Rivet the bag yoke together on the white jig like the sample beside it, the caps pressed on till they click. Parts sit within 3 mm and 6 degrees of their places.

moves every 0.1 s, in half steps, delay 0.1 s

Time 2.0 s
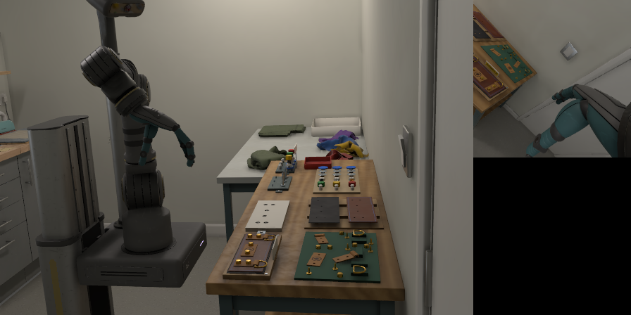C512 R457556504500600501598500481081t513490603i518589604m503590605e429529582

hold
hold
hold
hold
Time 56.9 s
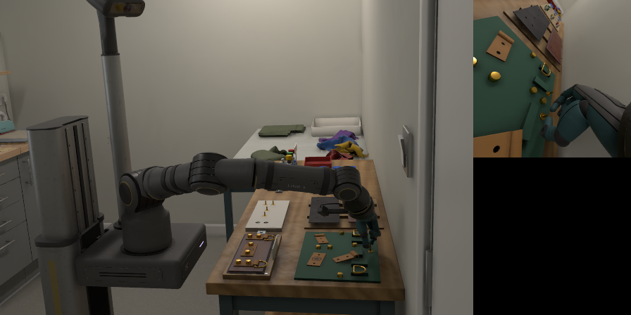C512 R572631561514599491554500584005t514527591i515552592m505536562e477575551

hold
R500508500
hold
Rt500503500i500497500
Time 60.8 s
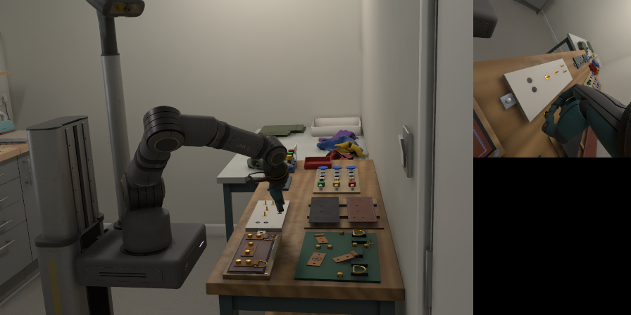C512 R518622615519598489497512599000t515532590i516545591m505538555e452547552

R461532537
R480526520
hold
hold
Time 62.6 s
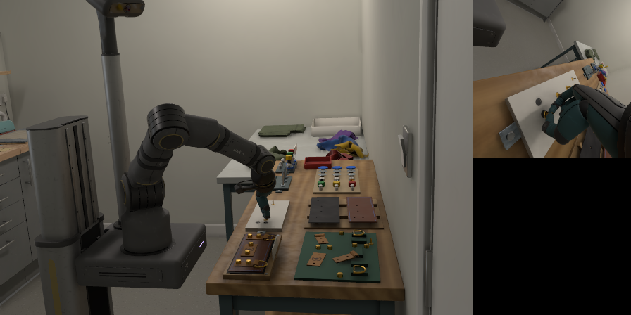C512 R511630621518598489492512599000t515532590i516545591m505538555e455547554

R501508503
R500504504
R499502506
R499502506
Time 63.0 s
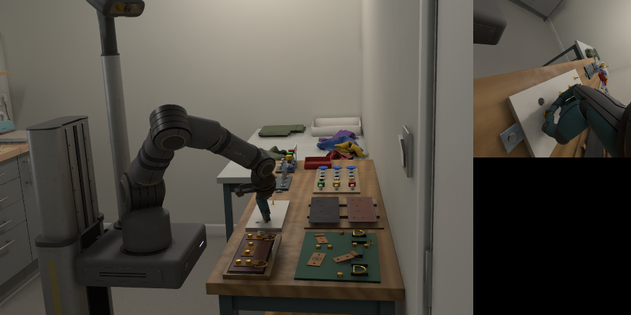C512 R511632622518598489492512599000t515532590i516545591m505537555e456547554

R499502502508500501500
R501500498514500502500t501503499
hold
R501500498509500500500t501503500i500498499
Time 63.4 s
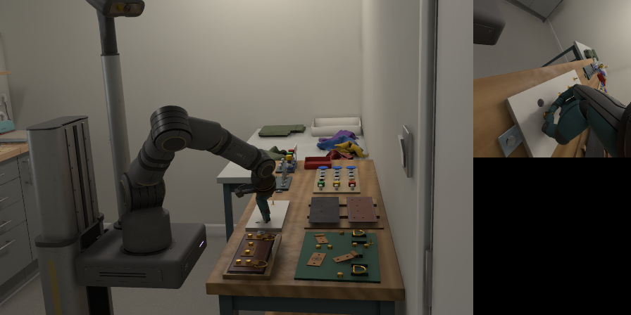C512 R511632622518598494492508599000t515532590i516544591m505537555e456550551

R501500498t500501500i500499500
Rt500499500i500501500
hold
Rt500498499i500502499
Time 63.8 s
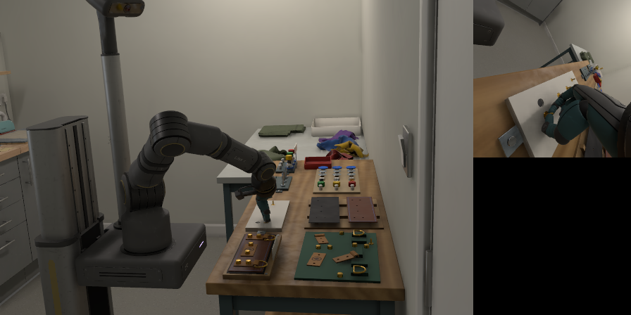C512 R511632622518598496492505600000t515531591i516545592m505537555e456551550

Rt500497500i500503500
Rt500495500i500504500
Rt500497500i499505500m500499502
Rt500499500i499504500m500499505
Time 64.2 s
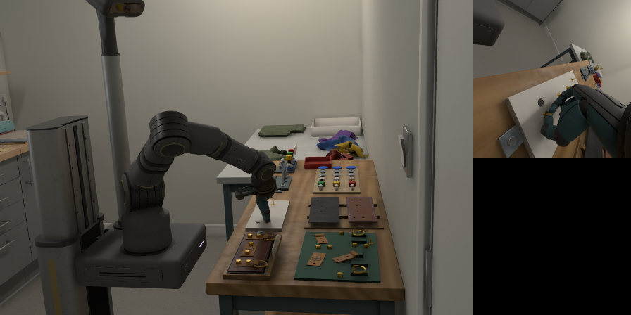C512 R511632622518598496492505600003t515527590i516548591m505537555e456551550

Rm500500505
Rm500500505
hold
Rm500500502
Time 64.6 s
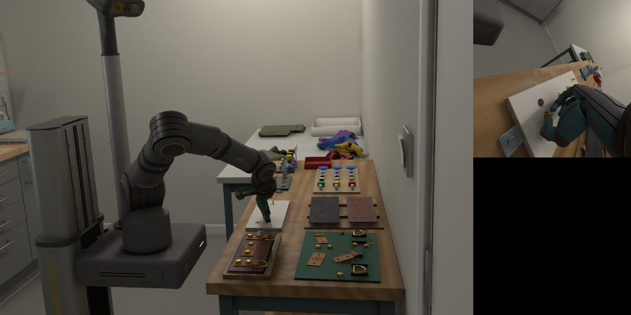C512 R511632622518598496492505600005t514527590i515552591m505537561e456551550

hold
Rm500500501
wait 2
R504478495
R514456489
R534442474502506501500
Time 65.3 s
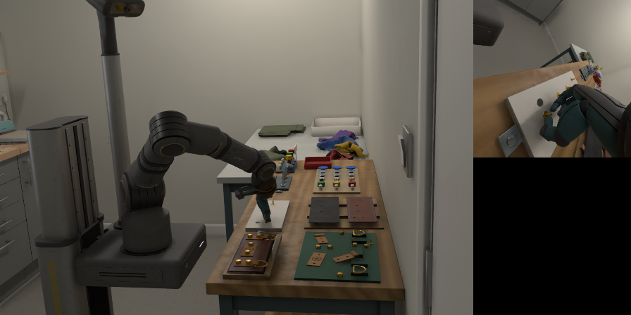C512 R512630622518598496492505600005t514527590i515552591m505536562e455550550

R551444460501512503500
R557460456503524503500
R557474456505536504500
R561488453505544504500
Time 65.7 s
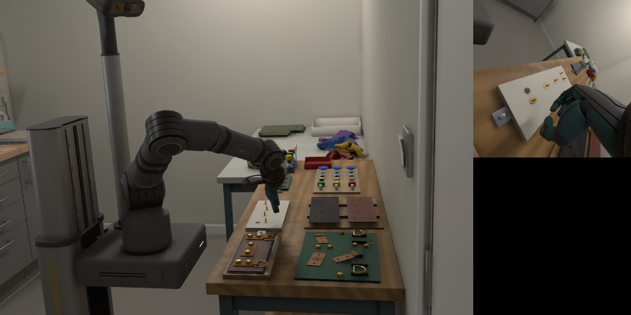C512 R520623616516599496502504600005t514527590i515552591m505536562e453550550

R570494446506548505500
R581498438505548504500
R588498432506550505500
R591498429505550504500
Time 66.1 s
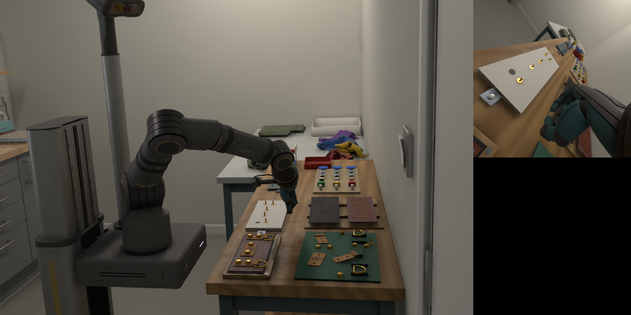C512 R532622607512599495528501596005t514527590i515552591m505536562e455550551

R592498428506550505500
R594498428505550504500
R594498428505548504500
R594498428505548504500
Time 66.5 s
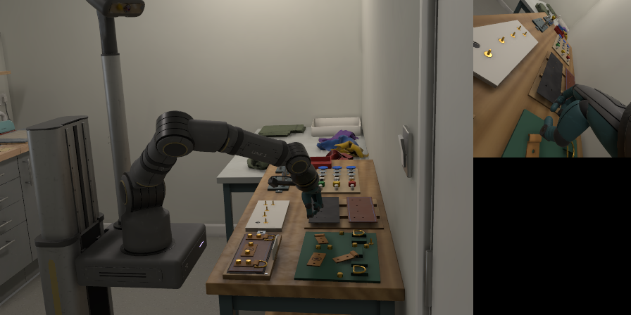C512 R546622595507600496553500585005t514527590i515552591m505536562e460552552

R592500428505550504500
R589500430505550504500
R584500435505550504500
R573500445505550504500
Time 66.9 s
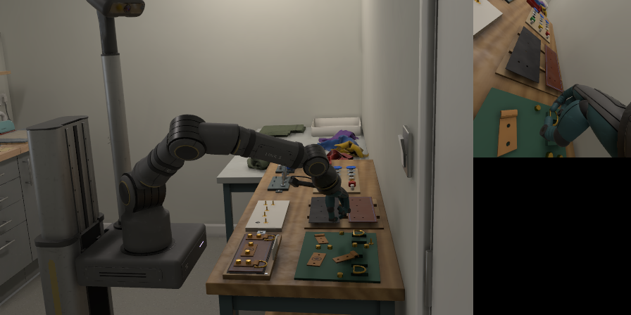C512 R561622585503600497574500567005t514527590i515552591m505536562e467555555

R561502453505548504500
R557504456505540502500
R558510454504528502500
R551520460502516501500
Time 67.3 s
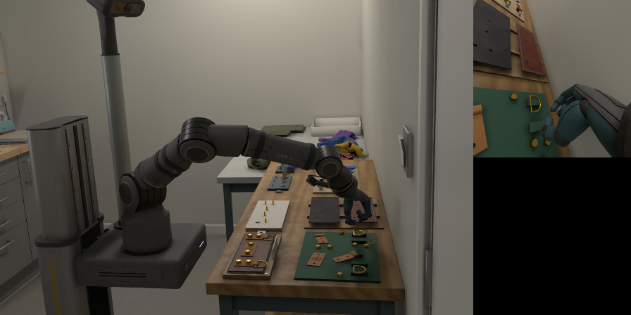C512 R570623577500600500587500548005t514527590i515552591m505536562e473558559

R538526469500508500500
R523522482
hold
hold
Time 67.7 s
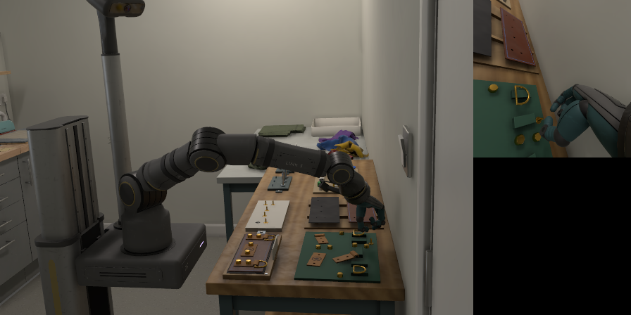C512 R575626573500600500589500545005t514527590i515552591m505536562e477563559

hold
hold
R498510499
R498522499
R498532499
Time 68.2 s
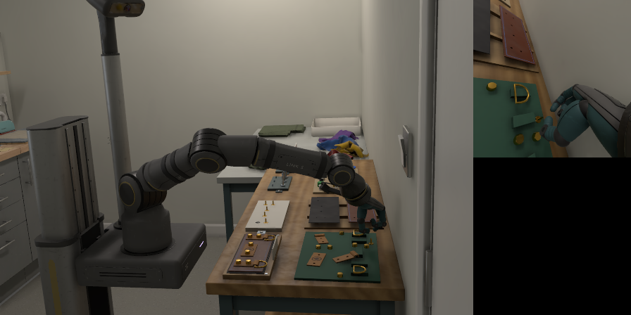C512 R575628573500600500589500545005t514527590i515552591m505536562e477564559

R499534497
R498528499
R500522500
R500512500
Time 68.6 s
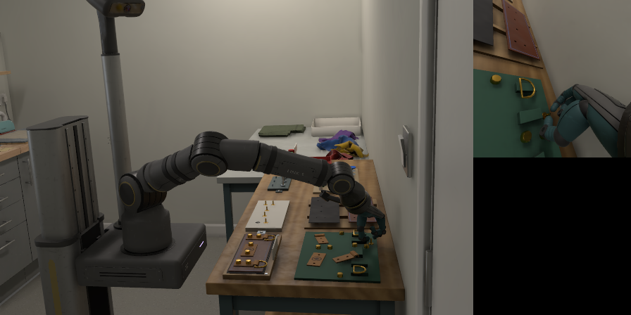C512 R575632573500600500589500545005t514527590i515552591m505536562e477565558

hold
hold
Rt500502500i500498500
Rt500505500i500496500
Ri500496500
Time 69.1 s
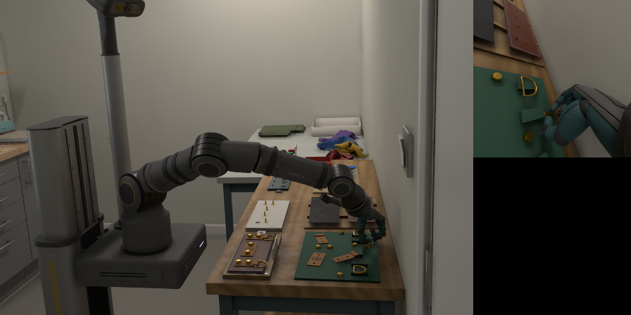C512 R575633573500600500589500545002t515528590i515550591m505536562e478566558

Ri500496500
Rt500503500i500496500
Ri500496500
Rt500503500
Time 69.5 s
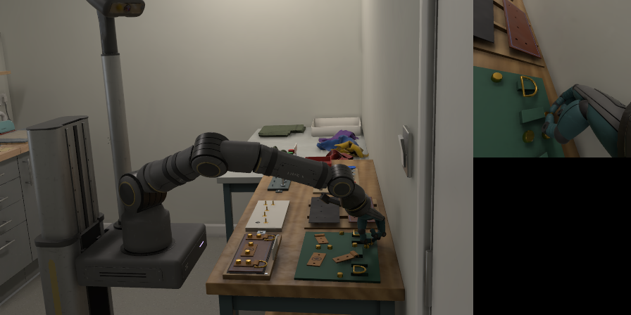C512 R575633573500600500589500545000t514532591i516546592m505536562e478566558

Rt500500499i500499499
Rt501502498i501497498m500500498
Rm500500497
Rt501504498i501496498
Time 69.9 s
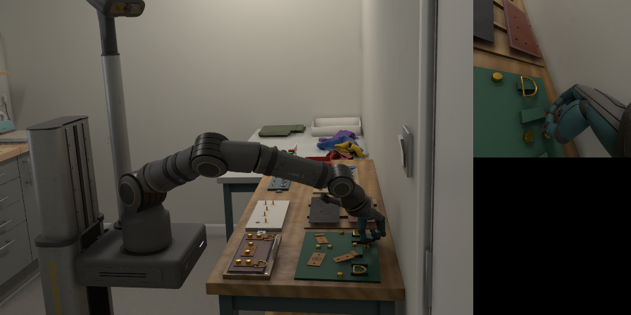C512 R575633573500600500589500545000t515532590i516545591m506537561e478566558

Rm500500497
Rt500503499
Rm500500497
hold
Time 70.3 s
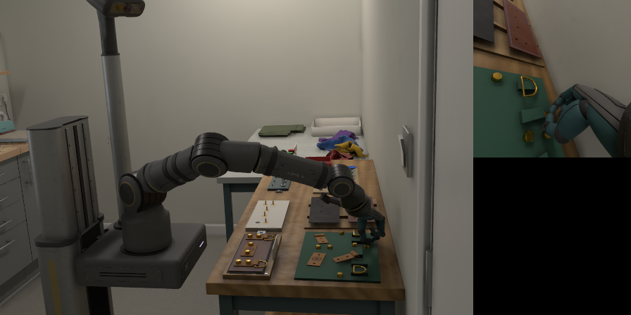C512 R575633573500600500589500545000t515532590i516545591m506537557e478566558

hold
R501496498m500500498
R498490499
R497476501
R489460506e486478498
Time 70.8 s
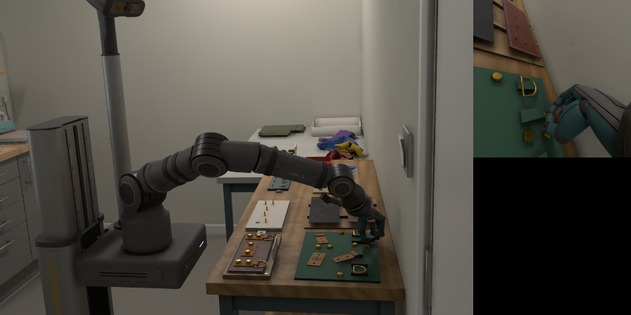C512 R575633573500600500589500545000t514532590i516545591m506537555e477565558

R471444520e469456497
R449440534500496500500
R438452544497484501500
R433468546497470503500
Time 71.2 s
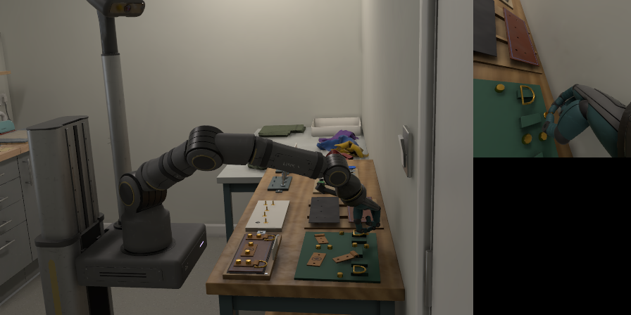C512 R572626575500600500589500546000t514532590i516545591m506537555e474560558

R422486555496460505500
R409494564496454505500
R394498575496454505500
R387498580496454505500
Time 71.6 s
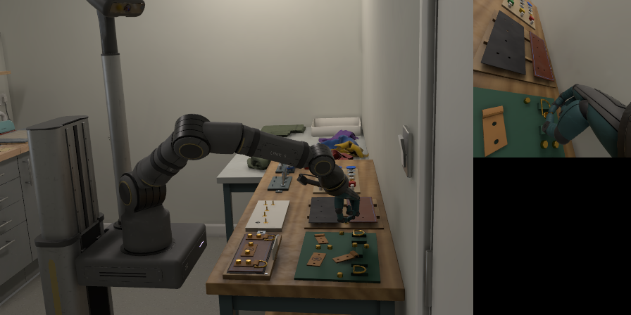C512 R558622585499600497577502563000t514532590i516545591m506537555e465552556

R382500581495456506500
R381500582495456506500
R381500582495456506500
R381500582496454505500
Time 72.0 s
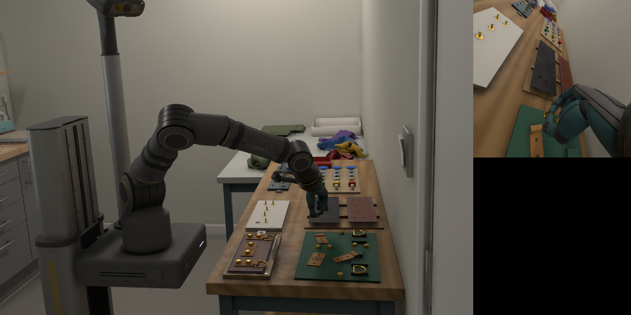C512 R540622598498600494560506580000t514532590i516545591m506537555e456546556

R381500582496454505500e461480500
R385502580496454505500e465486500
R398502570496454505500
R414504560495454506500
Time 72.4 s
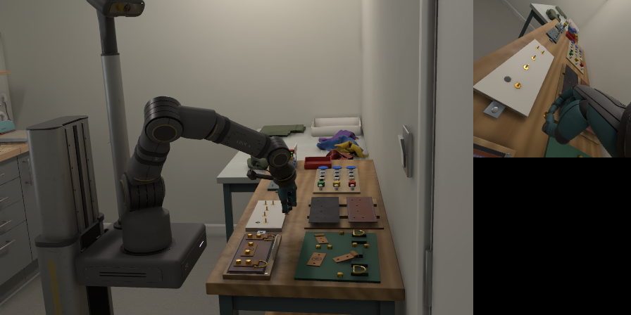C512 R521622611498599490538510592000t514532590i516545591m506537555e450542557

R423510553498464505500
R429518549498476504500
R443526538501488503500
R462530527
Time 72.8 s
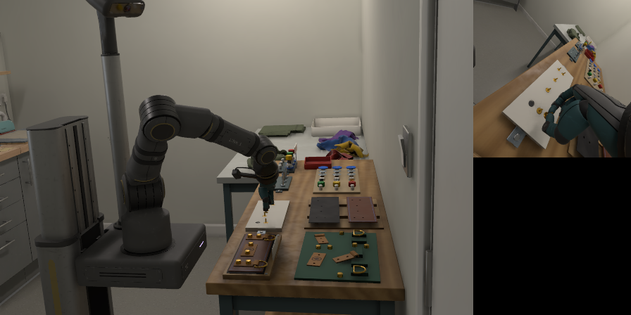C512 R508624619498599488520512597000t514532590i516545591m506537555e449542557

R480524515
hold
R497506501500500500500
hold
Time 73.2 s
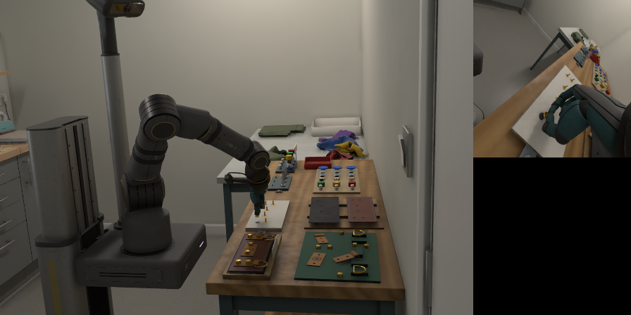C512 R505627622498599488518512598000t514532590i516545591m506537555e450542558

hold
Rt502503499m500501499
R501502498
R503510499
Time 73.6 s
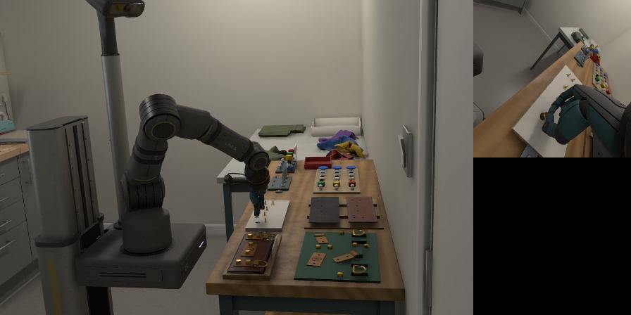C512 R505627622498599488518512598000t515532590i516545591m506537554e450542558

R504518500
R504522500
R503520499
R501516498
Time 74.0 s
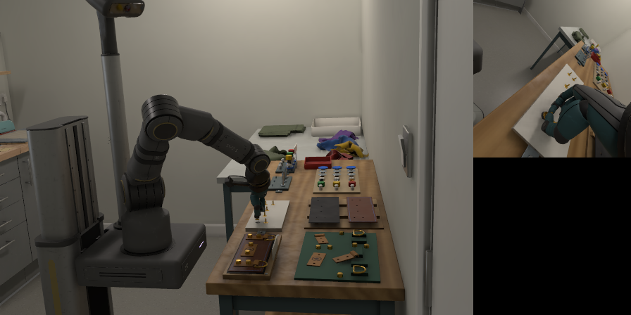C512 R505630622498599488518512598000t516532590i516545591m506538554e452543558

R502510501
R501506503
R502504505
R501502507
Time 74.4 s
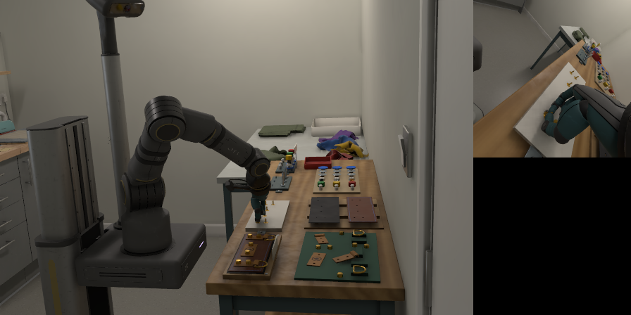C512 R505632622498599488518512598000t516532590i516545591m506538554e453543558

R502502505504498500500
R500500500512498499500
R501500498514500498500
hold
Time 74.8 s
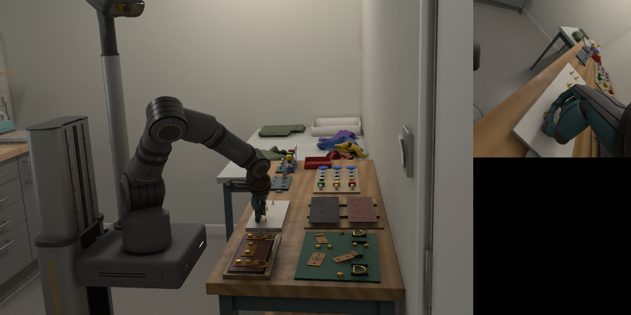C512 R505632623498600491518509598000t516531590i516544591m506538554e453545556

Rt500502499i500499499
R500500500503500499500t500499500i500499500
Ri500501500
Rt500498500i500502500
